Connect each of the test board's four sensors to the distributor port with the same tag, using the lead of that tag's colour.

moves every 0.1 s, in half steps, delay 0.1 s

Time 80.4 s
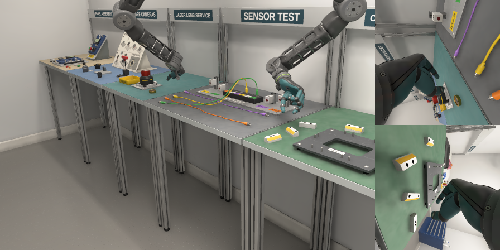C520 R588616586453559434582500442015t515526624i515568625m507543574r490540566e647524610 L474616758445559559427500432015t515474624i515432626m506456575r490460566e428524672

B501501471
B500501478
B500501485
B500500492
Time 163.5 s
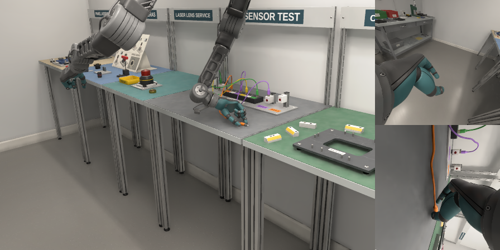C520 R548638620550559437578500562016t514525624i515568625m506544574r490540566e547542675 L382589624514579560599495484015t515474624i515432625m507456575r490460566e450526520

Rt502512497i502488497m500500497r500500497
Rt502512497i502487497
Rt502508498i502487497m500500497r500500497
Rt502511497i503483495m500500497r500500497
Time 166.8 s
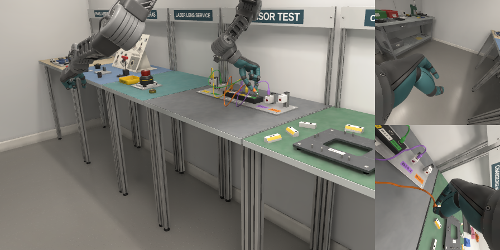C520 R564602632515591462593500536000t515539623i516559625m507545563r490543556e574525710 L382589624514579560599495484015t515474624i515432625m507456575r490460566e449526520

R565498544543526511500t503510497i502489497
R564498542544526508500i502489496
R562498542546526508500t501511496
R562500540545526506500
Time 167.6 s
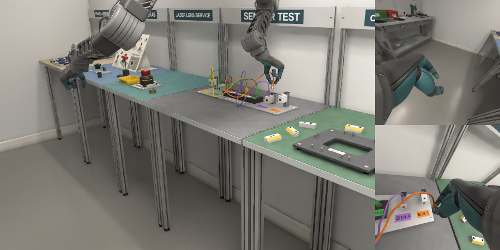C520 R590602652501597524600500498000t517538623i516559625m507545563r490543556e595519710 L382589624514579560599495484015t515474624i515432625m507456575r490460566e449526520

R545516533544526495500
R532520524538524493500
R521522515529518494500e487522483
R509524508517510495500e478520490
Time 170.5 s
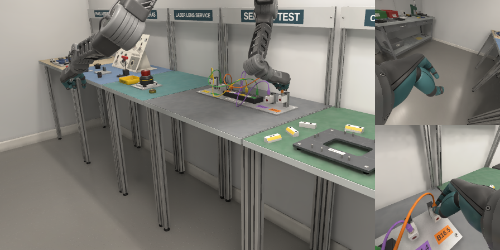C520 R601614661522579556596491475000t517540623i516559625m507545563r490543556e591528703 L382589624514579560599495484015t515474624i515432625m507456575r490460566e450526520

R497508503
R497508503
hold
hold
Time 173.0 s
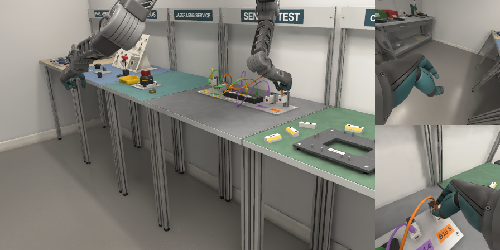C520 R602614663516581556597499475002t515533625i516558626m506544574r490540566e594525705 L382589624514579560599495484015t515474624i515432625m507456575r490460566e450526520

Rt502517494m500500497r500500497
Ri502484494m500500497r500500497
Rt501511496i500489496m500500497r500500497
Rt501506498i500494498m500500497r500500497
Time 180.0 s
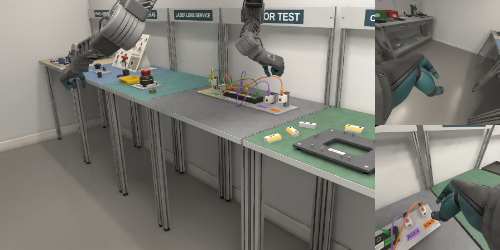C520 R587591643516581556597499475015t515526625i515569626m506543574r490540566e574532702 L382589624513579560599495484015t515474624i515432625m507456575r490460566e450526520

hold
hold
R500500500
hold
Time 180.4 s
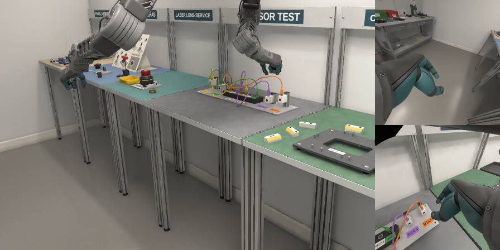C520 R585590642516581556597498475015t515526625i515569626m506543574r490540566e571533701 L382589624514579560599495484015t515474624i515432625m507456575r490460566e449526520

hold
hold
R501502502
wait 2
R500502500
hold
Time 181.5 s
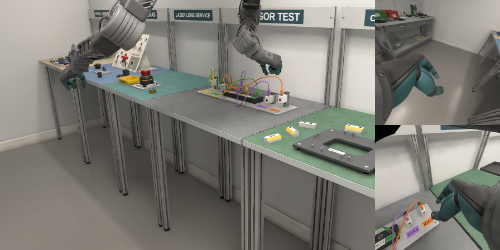C520 R585590642516581556597498475015t515526625i515569626m506543574r490540566e571533701 L382589624514579560599495484015t515474624i515432625m507456575r490460566e450526520

hold
hold
hold
hold
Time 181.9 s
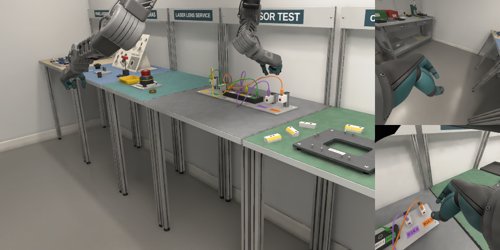C520 R585590642516581556597498475015t515526625i515569626m506543574r490540566e571533701 L382589624514579560599495484015t515474624i515432625m507456575r490460566e449526520

done
